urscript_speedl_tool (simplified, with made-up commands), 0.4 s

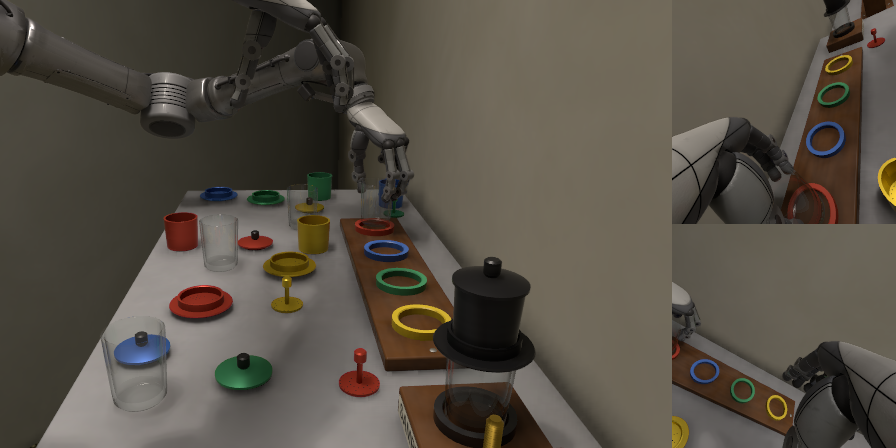R -54 72 675, 0 100 0, 100 0 -5, 104, tips 9 -10 133, 25 112 135, 7 113 135, -11 113 131. L 74 251 926, 0 100 0, -73 0 68, 48, tips 13 -17 134, 26 -80 135, 7 -83 135, -11 -47 60. Camera 344, 1 32 95, 100 -2 0

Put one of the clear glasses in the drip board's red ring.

right: speedl(in_tool([0.000, 0.000, 0.000, 0.00, 0.00, 0.00]), a=5)
right: rq_move(0)
right: set_thumb([0.000, 0.000, 0.000])
right: set_index([0.000, 0.000, 0.000])
right: set_middle([0.000, 0.000, 0.000])
right: set_ring([0.000, 0.000, 0.000])
left: speedl(in_tool([0.000, -0.002, 0.027, 0.00, 0.00, 0.00]), a=5)
left: rq_move(174)
left: set_thumb([0.000, 0.000, 0.000])
left: set_index([0.000, 0.000, 0.000])
left: set_middle([0.000, 0.000, 0.000])
left: set_ring([0.000, 0.000, 0.000])
